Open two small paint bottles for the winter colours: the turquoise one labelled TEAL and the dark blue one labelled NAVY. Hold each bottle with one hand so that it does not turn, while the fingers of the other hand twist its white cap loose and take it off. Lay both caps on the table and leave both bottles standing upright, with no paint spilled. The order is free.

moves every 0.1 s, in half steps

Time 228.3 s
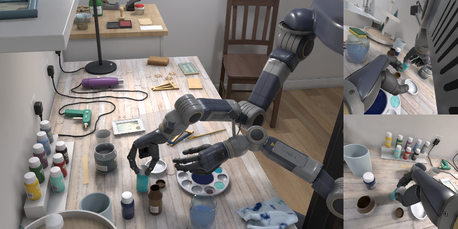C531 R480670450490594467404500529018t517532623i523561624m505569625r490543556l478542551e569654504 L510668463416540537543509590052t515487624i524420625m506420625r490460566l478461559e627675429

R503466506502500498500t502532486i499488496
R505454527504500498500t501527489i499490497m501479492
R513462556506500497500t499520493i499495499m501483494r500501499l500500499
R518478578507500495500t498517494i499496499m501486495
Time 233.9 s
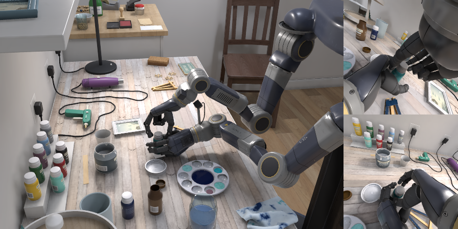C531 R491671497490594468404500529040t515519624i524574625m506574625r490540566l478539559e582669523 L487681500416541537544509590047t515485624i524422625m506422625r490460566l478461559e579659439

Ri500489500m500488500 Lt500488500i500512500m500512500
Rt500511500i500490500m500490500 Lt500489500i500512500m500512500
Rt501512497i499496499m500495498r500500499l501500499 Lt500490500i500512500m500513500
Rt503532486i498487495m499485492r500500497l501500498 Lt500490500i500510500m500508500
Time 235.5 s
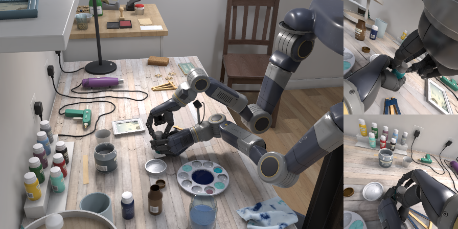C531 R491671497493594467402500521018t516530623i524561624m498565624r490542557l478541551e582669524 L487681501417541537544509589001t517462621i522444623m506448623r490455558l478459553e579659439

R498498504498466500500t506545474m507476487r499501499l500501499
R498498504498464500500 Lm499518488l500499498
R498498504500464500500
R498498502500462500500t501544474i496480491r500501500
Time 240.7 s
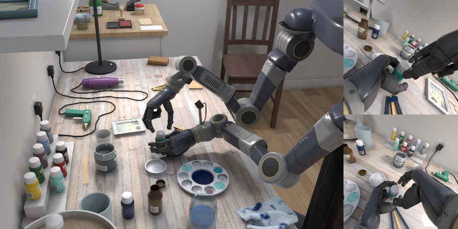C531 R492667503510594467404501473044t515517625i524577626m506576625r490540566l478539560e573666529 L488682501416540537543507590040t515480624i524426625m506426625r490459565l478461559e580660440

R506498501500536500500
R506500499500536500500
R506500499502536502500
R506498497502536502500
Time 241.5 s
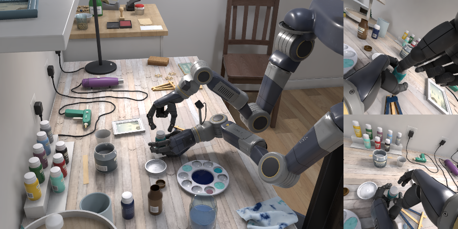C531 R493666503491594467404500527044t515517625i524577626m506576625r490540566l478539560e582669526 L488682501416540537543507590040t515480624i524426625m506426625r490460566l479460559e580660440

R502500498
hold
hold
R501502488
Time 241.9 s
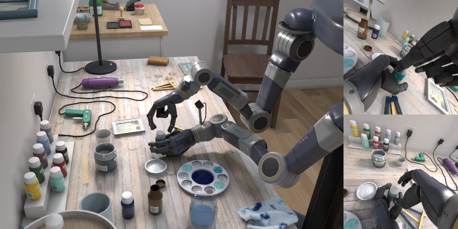C531 R493667503490594467404500529044t515517625i524577626m506576625r490540566l478539560e582669526 L488682501416540537543507590040t515480624i524426625m506426625r490460566l479460559e580660440

R498508478500498500500
R498518480
R499524488
R501516494
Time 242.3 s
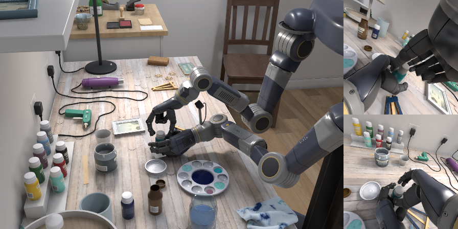C531 R493671499490594467404500529044t515517625i524577626m506576625r490540566l478539560e583670525 L488682501416540537543507590040t515480624i524426625m506426625r490460566l479460559e580660440

hold
hold
L502496502498500500500
Rt500505500i500495500m500496500 L504494504498502500500t500497500i500504500m500504500
Rt500512500i500487500m500488500 L504496502498502500500t500489500i500512500m500512500
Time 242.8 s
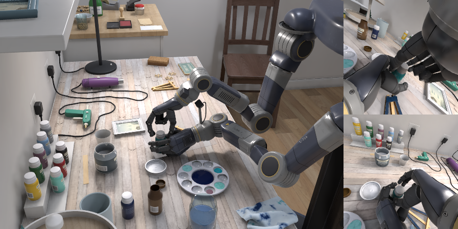C531 R493671499490594467404500529042t515518625i524576626m506575625r490540566l478539560e584670526 L489681502416540537544508590038t515480624i524427625m506426625r490460566l479460559e579659440

Rt500512500i500487500m500488500 Lt500489500i500512500m500512500
Rt500503500i500498500m500498500 L502498500t500490500i500513500m500512500
Rt501512497i499495498m500496498r500500499l501500499 Lt500491500i500506500m500505500
Rt503527490i498488496m499489495r500500497l501500497 Lt500498501i500499500m500505500
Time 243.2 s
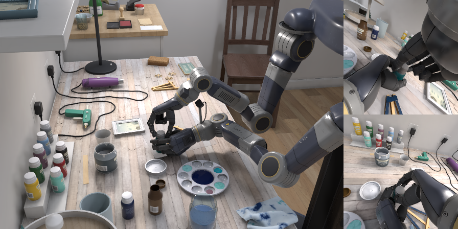C531 R493671499490594467404500529026t515526625i524566626m506568625r490540566l479539560e584670526 L489681502417541537544508589014t515468624i524439626m506440626r490460566l479460559e579659440

Rt505539482i497481493m499481492 Lt501493498i499507498m500505498
Rt504534485i498483494m499482492r500500497l501500497 Lt503472487i497518493m499514492r500500498l500500498
Rt502524491i498487496m500485494r500500497l501501497 Lt506456473i495527487m498521486r500500497
Rt502525491 Lt507455470i494526487m498522486r500500497l501500497
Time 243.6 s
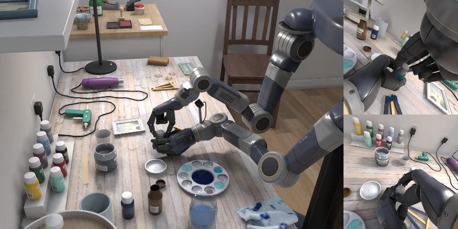C531 R493671499490594467404500528022t515529624i524564625m505567625r490540562l479539556e584670526 L489681502417541537544508589005t517464623i524444624m506445623r490459563l479460558e579659440

Rt503530487i498486495m500484493r500500497l500500498 Lt506455471m498521487r500500497
Rt503535484i498485494m500484493r500501497l500500498 Lt505457472r500499498l501499498
Rt503537483i498484494m500483493l500500498 Li495522490r500499498l500500498
R500500500502498500500r500501498l500501498 Lr500499498l500500498
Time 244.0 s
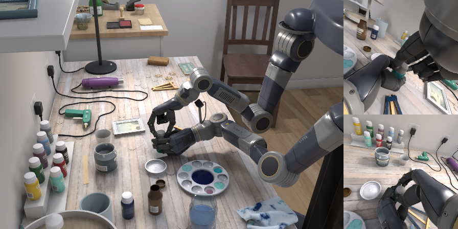C531 R493671499490594467404500529022t516528624i524563624m506566624r490541558l479540553e584670526 L488681502417541537544508589002t517463622i524445623m506447623r490457560l479460555e579659440

R500498500502484500500m499483493
R500498502500468500500 Lr500500498l500499498
R498498502498462500500r499501499l500501499
R498498502500462500500
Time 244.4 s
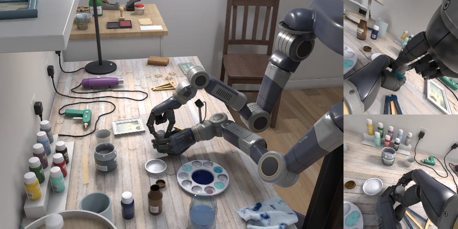C531 R493671499496594467401500513021t518528624i525563625m506566624r490541557l479540552e582670527 L489681502417541537544508590001t518462621i523444623m506447623r490455558l479459553e579659440

R498498500500460500500t499537483l500501499 Lt503458472i496524488m498518488r500501499l500499498
R500498500500460500500t497537483m500485494r500502499
R500498500498460500500
R500498500498460500500t494537483m500487495
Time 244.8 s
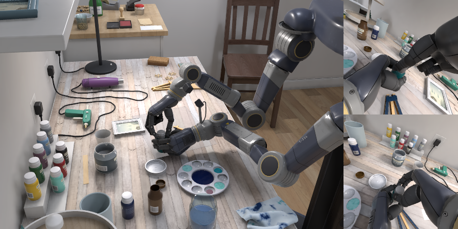C531 R493671499507594467402501481021t523527624i524563625m505564623r490543556l478542551e577668528 L489681502416541536543508590000t519462621i523445623m506448623r490456556l478458551e579659440

R500498500500460500500 Lt501458473i496522490r500501500
R500498500500462500500t492536483i497486495
R500498500500476500500
Rt491536483 Lt500459473i496521490m498516489
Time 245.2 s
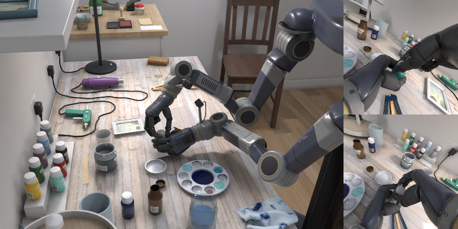C531 R493671499515594470409501458020t523529624i523563624m505564623r490543556l478542551e572665529 L489681502417541536543508590001t519462622i523445623m506449622r490456556l478458551e579659441

R502498500 Lt500459474m498515490
R502498500500498500500t489536483 Lt499460476i496520491
hold
R500500500500496500500 Lm498514491
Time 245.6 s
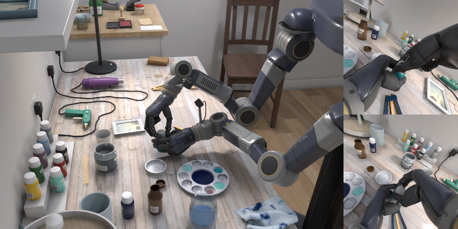C531 R493671499515594470410500457020t522529624i523563624m505564623r490543556l478542551e572666530 L489681502416541536543508590001t519463622i523445623m507449622r490456555l478458551e579659441

R500500500500482500500t488536483 Lt498461476i496519491
R500500500500468500500
R500500500500462498500 Lt498462477i496518492m499513491
R500498500500460498500 Lt498460476i496519492m499514491
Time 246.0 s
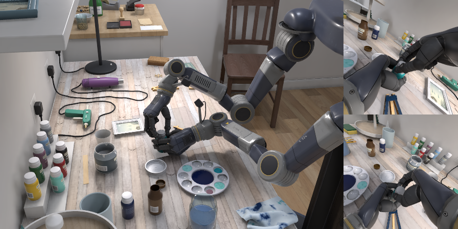C531 R493671499521594473421500439019t523529624i523562624m505563623r490543556l478542551e568663531 L489681502416541536542508590001t518463622i524446623m505449622r490456554l478458550e579659441

R500498500500458500500 Lt498459474m499515490
R502500498500460500500
R500500500502474500500 Lt498459475i495518492m499513492
Ri499491497
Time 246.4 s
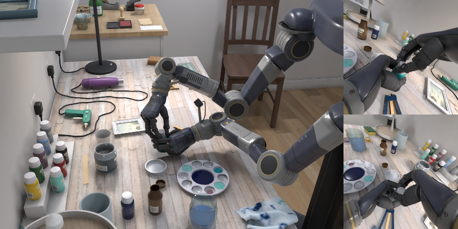C531 R493671499526594478435500424016t524530624i522559623m505563623r490543556l478542551e562659532 L488681502416542536543508590001t518464622i524446623m506449622r490456554l478458550e579659441

Lt497460476i495516492m499512492
Lt497461478i495514494m499511493
R500500502502500498500 Lt496462479
R500500504502512498500 Lt497460477i497518492m499512492
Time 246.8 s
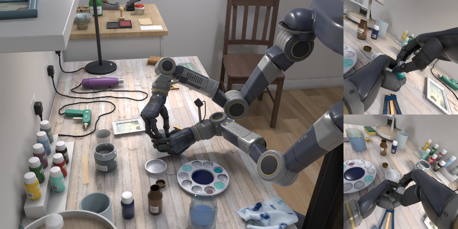C531 R493671499526594478435500424015t523531623i522560623m505564623r490543556l478542551e562659532 L488681502417542536543508590001t518464622i523445624m506449623r490456554l478458550e579659441

R500500504500526500500 Lt496460476
R502498504500534500500t486533483i500490496m501486494 Lt496461477i496517492m499511493
R500498504502536500500 Lt496462478i496516493m498509494
R500500504502534500500i499492497 Lt496462479i496514494
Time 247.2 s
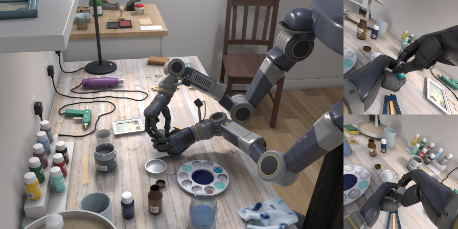C531 R494671499519594472418500443017t519530623i524558623m507566624r490543556l478542551e568663531 L488681502417542537544508590001t517464622i523446623m507449623r490456555l478458551e579659441

R500500504500534500500t495526490i499495499m500488496 Lt496461477i496515494m500512492
R497500506500536500500t498509498i499498500m500495499 Lt496462478i497516493m497509494
R497500506502538500500t502499500i500501500m499499500 Lt495463479i496515494m497508495
R499500506502538500500t502499499i500503500m499501499 Lt495464480i496512495m499509494
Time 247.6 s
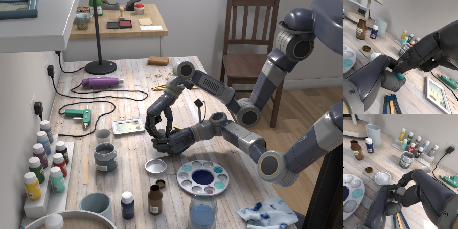C531 R493671499512594468406500466021t518527624i524558623m507567625r490543556l478542551e574666530 L488681503417542537544508589002t516464622i523446624m506449623r490456556l478458551e579659441

R500500504500536500500t502499499i500505500m499503499
R500500504500536500500t501498499i500505500m500503499 Lt496464481i497515494
R502498502502538500500t498493500i500511501m500508501r500498503l500499504 Lt495465481i497514494m498509494
R504498502502536500500t496493500i500514501m500505501r500499503l500499503 Lt495467483i498513495m498508495
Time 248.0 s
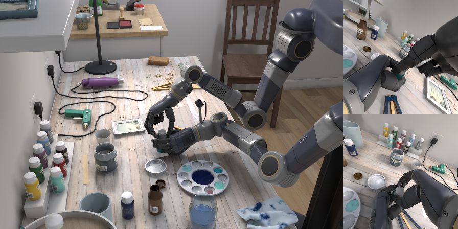C531 R493671500503594467400500493035t519521624i524569624m506573624r490542558l478541553e579669528 L489681502417541537544508589001t515464622i523446624m507449623r490456556l478458551e579659440

R504498500500534500500t494494500i500510501m500503501r500498506l501498505 Lt494470485i498512495m498506496
R504498498500536502500t497499501i500503501r500499504l500500503 Lt492477490i499506498m498503497r500501499
R504498500500534502500l500500503 Lt492479492i499504499m498503498
R502498498500520500500t500502501r500500502l500500503 Lt493478491i499506498m499504497
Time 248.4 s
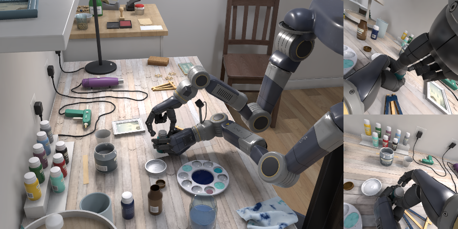C531 R493671500494594466402500518042t515518625i524575625m506574625r490541562l478540557e583670527 L489681502417541537544508589004t513465623i524445624m506447624r490455557l478458551e579659440

R502498498t500502500r500500502l500500502 Lt494476490m499506497
Rr500500502
R502500500r500500502l501500501
Lt495476489m500506496
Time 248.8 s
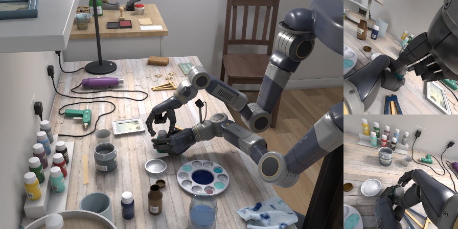C531 R493671500494594467402500519040t515519625i524574625m506574625r490541564l478540559e583670527 L489681502417541537544508589003t513465622i524445624m506447624r490455557l478458551e579659440

R508500501495500506500
R514502503491500511500t500505500i500496500m500497501r500499501l500499501
R510500503491500509500t500512500i500488500m500489500 Lt496475489i498508498m499507496
R504498500t500512500m500488500 Li498508497
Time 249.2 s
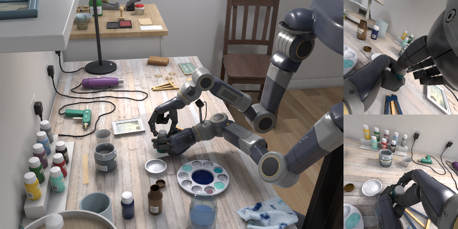C531 R494671500489592462402496519027t515525625i524567626m506568625r490540566l479539560e588672529 L489681502417541537544508589003t513464622i524445625m506447624r490455557l478458551e579659440

Rt500505499i499499500m500498499l500500499
Rt502520493i498494497m500495496r500501498l500501498
Rt504537483i497485494m499486492r500500497l501500497 Lt496476489m500506496
R502498500502498502500t506544476i497478491m499480490r500500497l501501497
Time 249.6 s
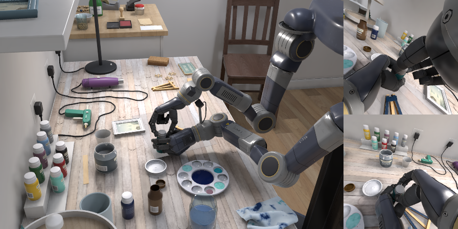C531 R494671500489592462402496518023t514529624i523567625m506567624r490540564l479539558e588672529 L489681502417541537544508589003t513464622i523445624m506447624r490455557l478458551e579659440

R500498500502484502500t506542478m499480491r500500497 Lt497471486i498510496m500508494
R498498500502468502500t507543477i497476491m500477490r500500497l501500498 Lt499468483i498512495m499510493
R498498500502462502500r500500497l500500498 Lt500464480i497513494m499512492
R498498500502460502500r500500497l500500498
